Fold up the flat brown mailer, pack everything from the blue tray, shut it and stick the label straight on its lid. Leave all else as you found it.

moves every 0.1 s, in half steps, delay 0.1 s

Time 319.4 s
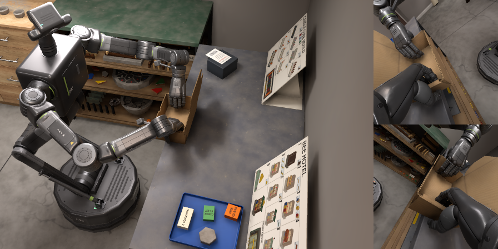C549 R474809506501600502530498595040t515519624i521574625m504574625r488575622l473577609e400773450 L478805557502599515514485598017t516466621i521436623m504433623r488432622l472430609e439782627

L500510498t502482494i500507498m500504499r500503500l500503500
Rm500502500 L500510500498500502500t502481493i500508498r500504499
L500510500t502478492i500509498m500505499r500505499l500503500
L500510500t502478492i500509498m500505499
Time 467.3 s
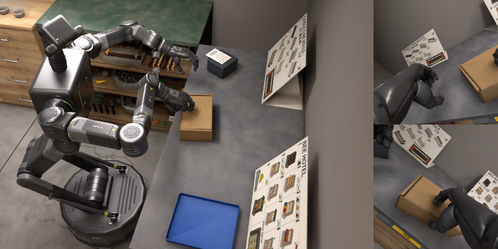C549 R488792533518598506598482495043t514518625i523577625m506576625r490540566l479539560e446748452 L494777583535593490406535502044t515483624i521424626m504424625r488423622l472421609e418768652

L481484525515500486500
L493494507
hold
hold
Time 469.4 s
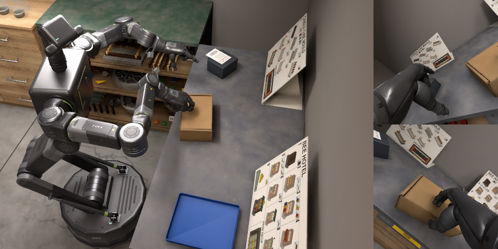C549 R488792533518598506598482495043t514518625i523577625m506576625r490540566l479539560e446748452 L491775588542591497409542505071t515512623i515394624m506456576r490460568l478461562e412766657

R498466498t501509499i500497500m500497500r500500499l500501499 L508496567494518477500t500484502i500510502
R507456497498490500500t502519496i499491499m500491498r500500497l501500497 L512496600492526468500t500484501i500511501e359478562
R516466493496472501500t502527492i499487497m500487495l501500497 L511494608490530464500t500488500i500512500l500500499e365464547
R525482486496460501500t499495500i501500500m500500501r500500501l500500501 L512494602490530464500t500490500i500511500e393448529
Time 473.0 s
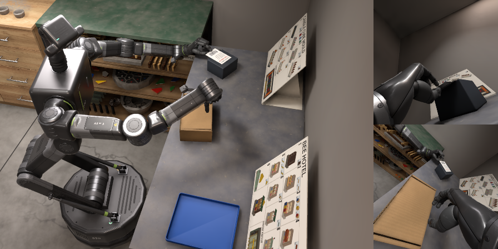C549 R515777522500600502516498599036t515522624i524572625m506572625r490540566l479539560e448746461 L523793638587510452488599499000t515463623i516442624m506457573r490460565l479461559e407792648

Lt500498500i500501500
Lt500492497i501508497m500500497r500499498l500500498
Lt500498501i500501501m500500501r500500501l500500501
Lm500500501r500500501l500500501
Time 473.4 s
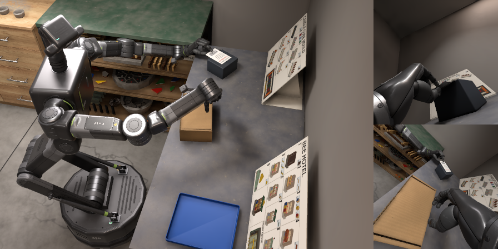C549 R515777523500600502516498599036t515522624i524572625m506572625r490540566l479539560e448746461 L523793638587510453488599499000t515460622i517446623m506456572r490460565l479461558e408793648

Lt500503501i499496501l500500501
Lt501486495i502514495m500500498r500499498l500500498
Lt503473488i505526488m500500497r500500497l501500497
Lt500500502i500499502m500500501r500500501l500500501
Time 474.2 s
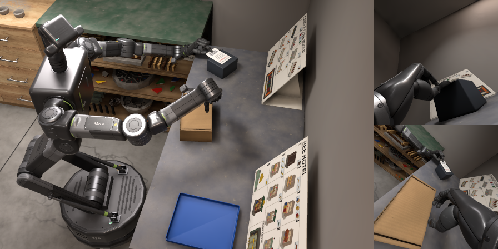C549 R515777522500600502516498599036t515522624i524572625m506572625r490540566l479539560e448746461 L523793638587510453488599499000t516457623i517446624m507456572r490459564l478460558e408793648

Lt503475487i504525486m500500497r500500497l501499498e504490503
Lm500500497l501499498e507480507
Lm500500497r500500497l500500498e508476510
Lt504475487m500500497r500500497l500500498e508476510
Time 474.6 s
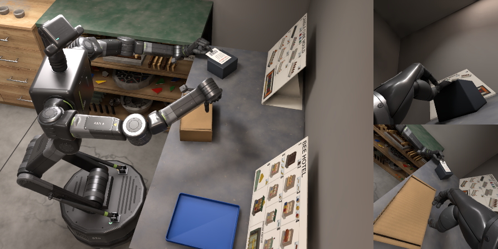C549 R515777522500600502516498599036t515522624i524572625m506572625r490540566l479539560e448746461 L523793638587510452488599499000t515456622i517447623m507456568r490459561l479459555e408791648

Le509478508
Lm500500497r500499497l500500498e509478508
Le511476506
L498494498e511478506
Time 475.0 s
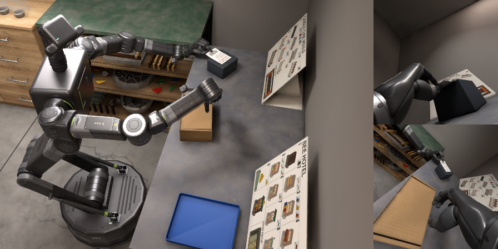C549 R515777522500600502516498599036t515522624i524572625m506572625r490540566l479539560e448746461 L523793638587510453488599499000t515456622i517447623m507456565r490459557l479459553e410786650

L498488498m500499498r499499499l500499499e505482505
L499478496
L501464494
L506452491
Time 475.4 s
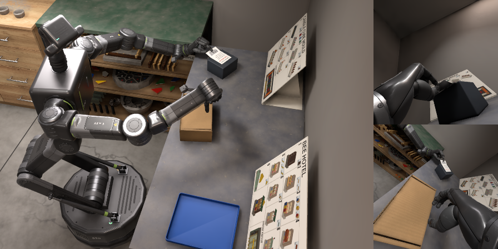C549 R515777522500600502516498599036t515522624i524572625m506572625r490540566l479539560e448746461 L523791638587510453488599499000t515456622i517447623m507455563r490458556l478458551e410782652

L511442486
L512434480500498500500
L501430460500492498500
L487436439500486498500
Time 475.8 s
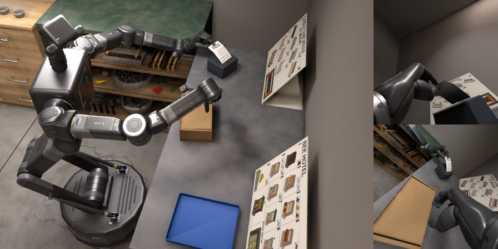C549 R515777522500600502516498599036t515522624i524572625m506572625r490540566l479539560e448746461 L526779634588510454488599498000t515456622i517447623m507455563r490458556l478458551e409778654

L469460415498480498500e460508517
L453484400498474500500e460524509
L446500393500470500500e468540498
L448500393500468498500e484550485
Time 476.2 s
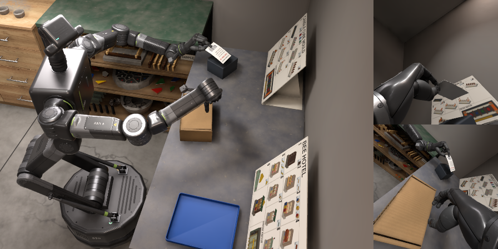C549 R515777522500600502516498599036t515522624i524572625m506572625r490540566l479539560e448746461 L518772615595509471489599495000t515456622i517447623m507455563r490458556l478458551e400781658

L450502393500468498500
L450502397500468498500
L448502395500468498500
L450502395502470498500
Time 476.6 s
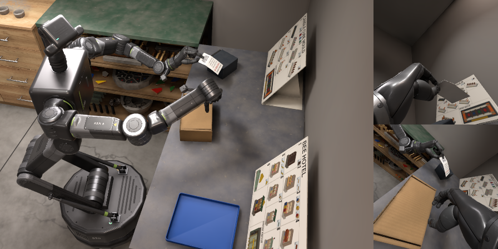C549 R515777522500600502516498599036t515522624i524572625m506572625r490540566l479539560e448746461 L509773596599508491491599493000t515456622i517447623m507455563r490458556l478458551e400791653

L450502395502470498500t505475487r500499500
L452502396500470498500
L456502394500472498500
L463502392500478498500
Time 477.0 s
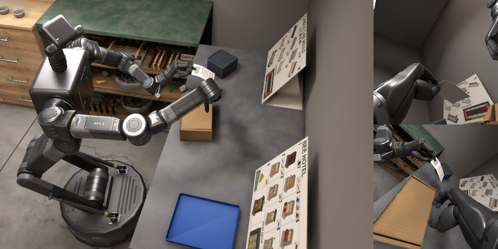C549 R515777522500600502516498599036t515522624i524572625m506572625r490540566l479539560e448746462 L498774573599508514494599491000t515456622i517447623m507455563r490457556l478458551e407811630

L473504389502486498500
L484506389
L490508390500498500500e528518401
L493508393e531508408
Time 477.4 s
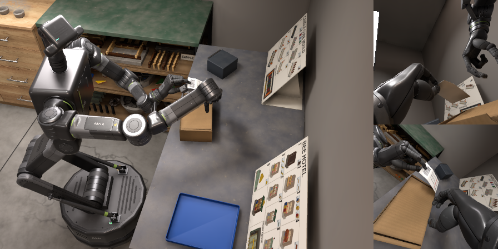C549 R515777522500600502516498599036t515522624i524572625m506572625r490540566l479539560e448746462 L494776553597507521495599491000t515456622i517447623m507455563r490457556l478458551e411818612

L493506393e532498412
L492508399e523496417
L495502438
L496500475
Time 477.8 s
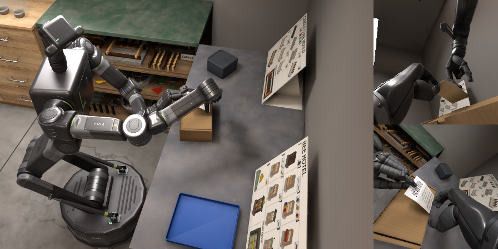C549 R515777522500600502516498599036t515522624i524572625m506572625r490540566l479539560e448746461 L493778530597507522495599491000t515456622i517447623m507455563r490457556l478458551e418818591

hold
Lt506476487
hold
hold
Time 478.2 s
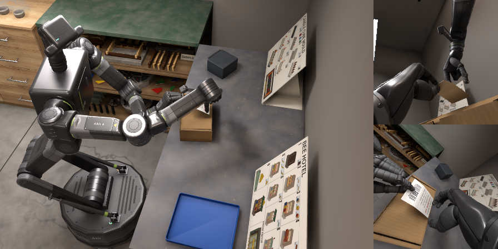C549 R515777522500600502516498599036t515522624i524572625m506572625r490540566l479539560e448746461 L493778530597507521495599491000t515456622i517447623m507455563r490457556l478458551e418818590

L499498504
L499500506
hold
hold
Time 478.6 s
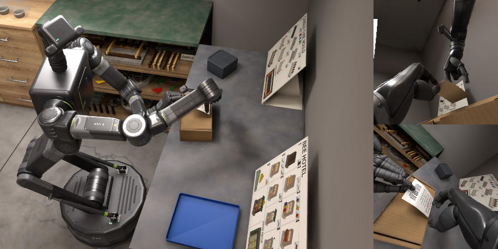C549 R515777522500600502516498599036t515522624i524572625m506572625r490540566l479539560e448746461 L493778531597507521495599491000t516456622i517447623m507455563r490457556l478458551e418818591

hold
R495510507 L500514500496500499500
R493522517 L502530500494500501500
R492530521500498500500 L500534500497500508500
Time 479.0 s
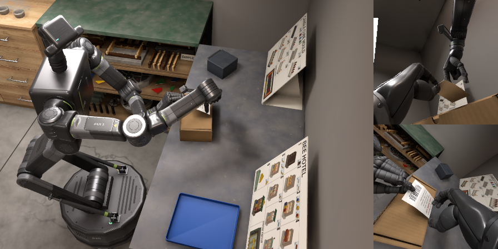C549 R515779523500600502516498599036t515522624i524572625m506572625r490540566l479539560e448747461 L493780531597507521495599489000t516456622i517447623m507455563r490457556l478458551e417818591

R494530521 L496524499499500516500
R492530521 L494518501501500518500
R492530521e501512504 L494514501501500518500
R496528513 L496508501
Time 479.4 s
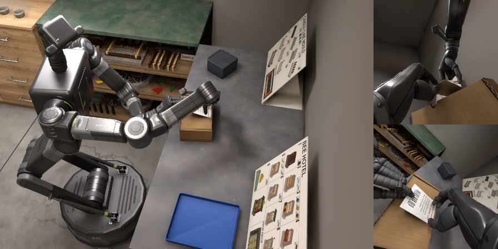C549 R514786528500600502515498599036t515522624i524572625m506572625r490540566l479539560e448751462 L493787531596519521483598489000t516456622i517447623m507455563r490457556l478458551e414821590

R497526506 L496500501499500504500
R498524500 L498498502
R498522498 Lt505481492i504519491
R498516500 Lt501494498i501507498
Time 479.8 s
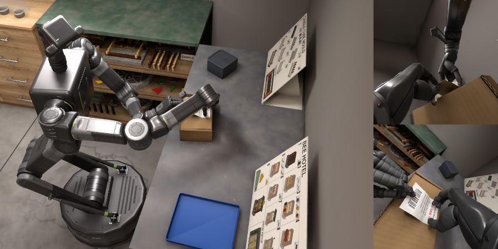C549 R514790529501600502515498599035t515522624i524572625m506572625r490540566l479539560e448753462 L493787530595521521481597488000t516456622i517447623m507455563r490457556l478458551e413821589

Lt500501500i500499500
Li500499500
Rt500499501 Lt500501499i500498499
Lt500502500i500498500
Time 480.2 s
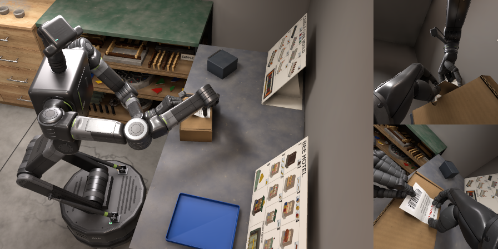C549 R513790529501600502516498599035t515522624i524572625m506572625r490540566l479539560e448753463 L492787530595521521481597488000t515458623i517445624m507455563r490457556l478458551e413821589

Rt500499501 Lt500508500i500493500m500500502r500501501l500501501
Lt500513501i499491501r500502504l500500503
Rt500498500 Lt500515501i499493501m500501507r500501503l501502505
L502498500t500513501i499496501m500501504r500501507l500501503
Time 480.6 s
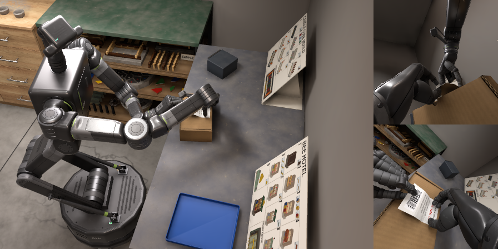C549 R513790529501600501515498599035t515522624i524572625m506572625r490540566l479539560e449753463 L492787531596521521481598488004t515466623i516438624m507455564r490459559l478459553e413821589

Lt500512502m500501507l501502504
Li499499501m499500505
Rt500499501 Lt499510502m499500505r500500502l501501503
Rm500501500 Lr500500502
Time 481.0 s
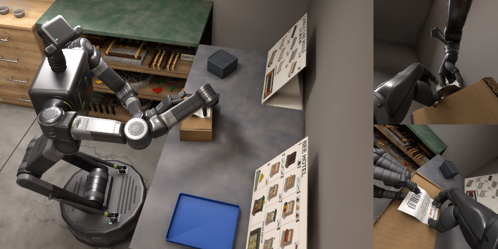C549 R513790529501600502515498599036t515521624i524572625m506572625r490540566l479539560e449753463 L493786531596521521481597488011t515472624i515435626m506457573r490459565l479461558e414821589

L500504500t500509502
R500516498 Lm500500501l500500501
L500502502t500508501
hold
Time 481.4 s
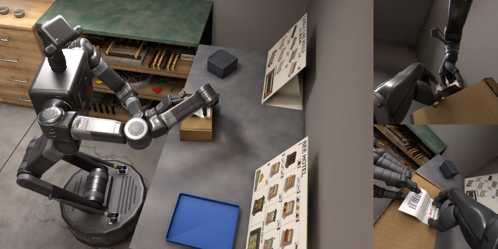C549 R513790529501600501515499599036t515522624i524572625m506573625r490540566l479539560e449753463 L492786531596521521481597488013t515474625i515435626m506457574r490459566l479461559e414821589

L500500502t499505500
hold
Lt498503500
L496500501
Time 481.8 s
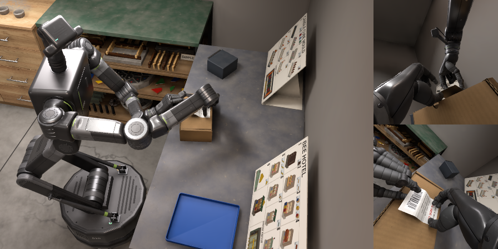C549 R513790529501600501516499599036t515522624i524572625m506573625r490540566l479539560e449753463 L492785531596521521481597488015t516476625i515435626m506457574r490459566l478461560e414821590

Rt500498501 L492500501t498502500
L489502502t498501500
L489500502t499500500
Rt500497500 L487500502t499499500
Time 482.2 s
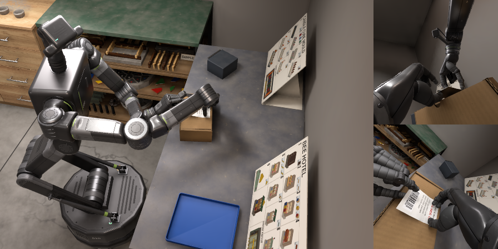C549 R513790529501600501516499599036t515522625i524572625m506573625r490540566l479539560e449753463 L491786531595521521481597488016t514476625i515435626m506457574r490459566l478461560e413822590

L488498500t500497500
L488500500t501496500e499500504
L486498501
L486498501
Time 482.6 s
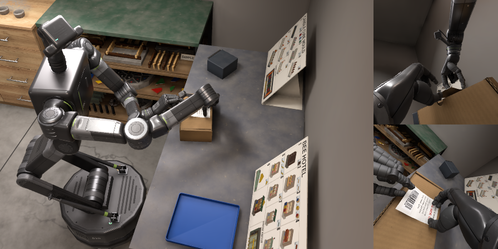C549 R513790529501600501515498599036t515521624i524572625m506573625r490540566l479539560e449753463 L488786531596521521481598488012t514473625i515435626m506457574r490459566l478461560e412822590

L484500501
Rt500499501 L482500501
Rt500504500i500498500m500498500r500500499l500500499 L481498503
Rt500508499i500496500m500496499r500500497l501500497 L487498502
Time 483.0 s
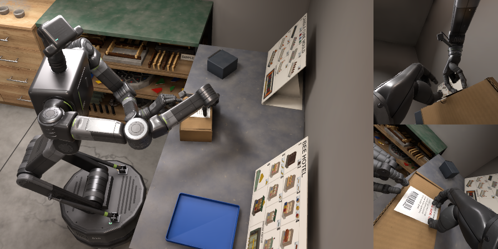C549 R513790529501600501515498599036t515521624i524572625m506573625r490540566l479539560e449753463 L485786531596521521481597488011t515472625i515435626m506457574r490459566l478461560e410823591

Rt500499500i500500501m500500501r500501500l501500500
Ri500502500m500501500r500500501l500500501
hold
Rm500503501
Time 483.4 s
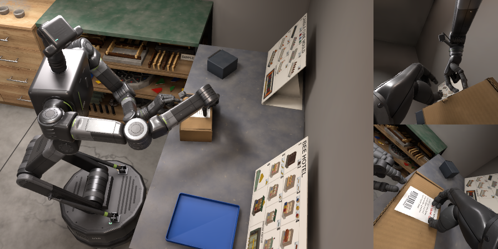C549 R513790528501600502516498599033t515523624i524571625m506570625r490540566l479539559e448753463 L483785531596521521481598488011t515472625i515435626m506457574r490459566l478461560e410823591

Rt500498501
L500500500
L502500500
Rt500498501m500503500
hold
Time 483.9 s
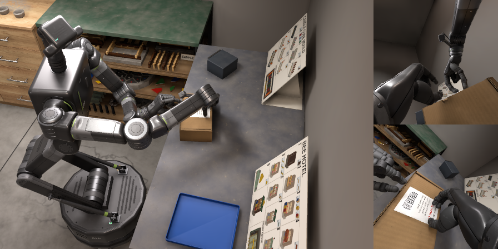C549 R513790529501600502515498599035t515522624i524573625m506571625r490540566l478539560e449753463 L484786531596521521481598488011t515472625i515435626m506457574r490459566l478461560e410823591

hold
Rt500496501i500501500 L485488528t500504500i500496500
R498514500 L472478554t500510500i500490500
R498502500t499495501 L475474571t500511500i500489500e486498565
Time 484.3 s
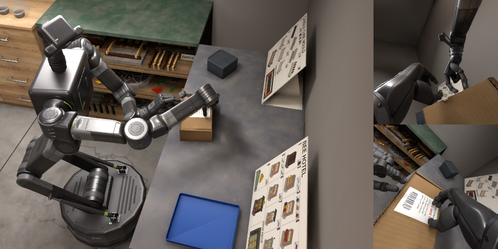C549 R513790529501600502515498599037t515522624i524573625m506574625r490540566l478539560e449753463 L483785533595521521481598488012t515473625i515434626m506457574r490459566l478461560e409823593

R494490499 L484474576e489492569
R464486499t500495501 L490476577e489488571
R433490502t501500500 L488476575
R443504500t501502499 L486474575
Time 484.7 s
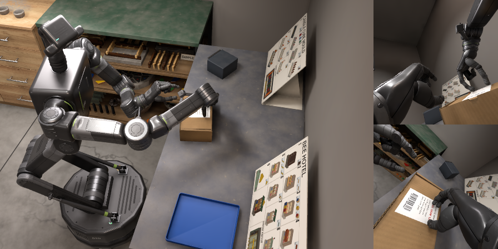C549 R511789529500600501515499599041t514517625i524574625m506574625r490540566l478539560e448753460 L479780549595522521481597488028t515483625i515423626m506457574r490459566l478461560e406822607

R476512500 L487476573
R498514502 L490478575
R500512502t500499500i500502500m500501500 L492478578
R500498502 L492476578e480464576
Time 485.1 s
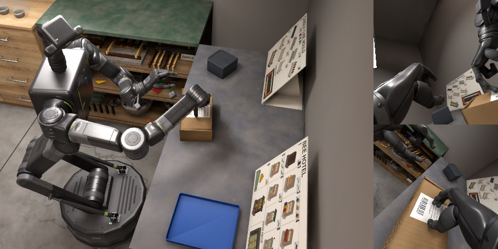C549 R504791529501600502516498599040t516519624i524574625m506574625r490540566l478539560e446755453 L477775565596521521481597488029t515483625i515423626m506457574r490459566l478461560e402819622

R492488501t499500500 L491478570e481462572
R463486501e491492472 L494484544
R433492502e484494452 L495492515
R445504498
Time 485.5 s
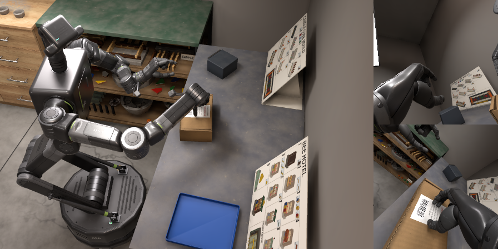C549 R501789530500600502516498599042t515518624i524575625m506575625r490540566l478539560e446754451 L476771579595521521481597488029t515483625i515423626m506457574r490459566l478461560e398812636

R478512498
R498514500
R500512502
R498510500
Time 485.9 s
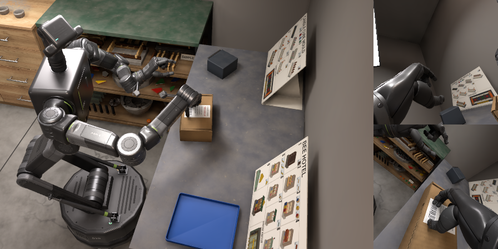C549 R494791529501600502516498599042t515518624i524575625m506575625r490540566l478539560e444755446 L476771578595521521481597488029t515483625i515423626m506457574r490459566l478461560e398812636

hold
hold
Rt500501500
R500506498
R500488500
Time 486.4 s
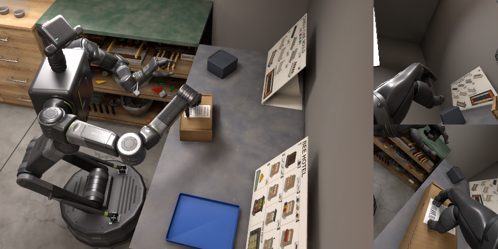C549 R494791529501600502516498599043t515518624i524575625m506575625r490540566l478539560e444755446 L475771579595521521481597488029t515483625i515423626m506457574r490459566l478461560e398812636

R499466496502502500500t500498501i500503500m500504500
R492450476507518497500t500491500i500509500m500509500
R483448450511534496500
R479448435513542494500
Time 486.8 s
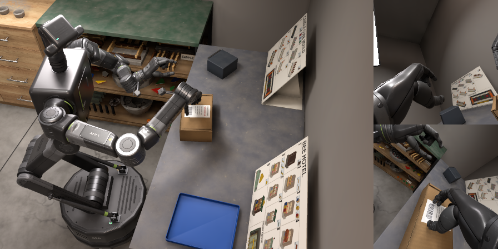C549 R494785527502600504524496597052t515514625i524581625m506581625r490540566l478539560e443753444 L476771579595521521481597488029t515483625i515423626m506457574r490459566l478461560e398812636

R478452433513542494500e448478415
R476456431514544492500
R473462426514544492500
R468468417512542492500
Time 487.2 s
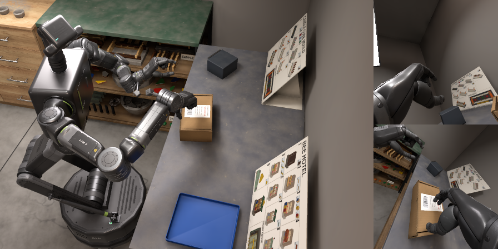C549 R489775513509599512552485584060t515509624i524584625m506584625r490540566l478539560e432749426 L476771578596521521481597488029t515483625i515423626m506457574r490459566l478461560e398811636

R465472412512542490500
R466474410512542490500
R464476408510542490500
R466478410510542490500
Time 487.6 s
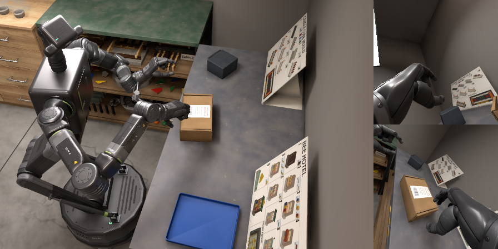C549 R482769492523596516575472559060t515509624i524584625m506584625r490540566l478539560e410748406 L476771578596521521481598488029t515483625i515423626m506457574r490459566l478461560e398811636

R466478417510540490500
R479486449507524493500
R493494482
hold
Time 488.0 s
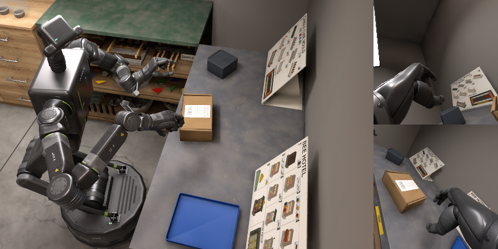C549 R478766480531594516583465543060t515509624i524584625m506584625r490540566l478539560e398749400 L475771578596521521481598488029t515483625i515423626m506457574r490459566l478461560e398811636

R504500503498500502500
hold
R500498502
hold
hold
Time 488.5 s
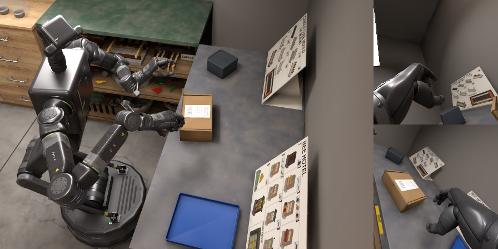C549 R478766480531594515583466543060t515509624i524584625m506584625r490540566l478539560e398749400 L475771578595521521481598488029t515483625i515423626m506457574r490459566l478461560e398811636

hold
R501498504
hold
hold
hold
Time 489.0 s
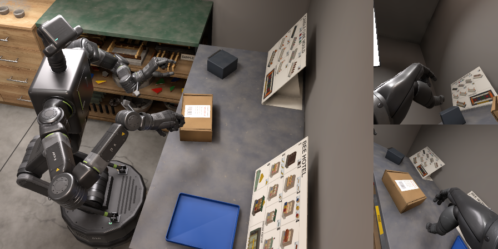C549 R478766480531594515583466543060t515509624i524584625m506584625r490540566l478539560e399749400 L475771578595521521481598488029t515483625i515423626m506457574r490459566l478461560e398811636

hold
hold
R500500500
hold
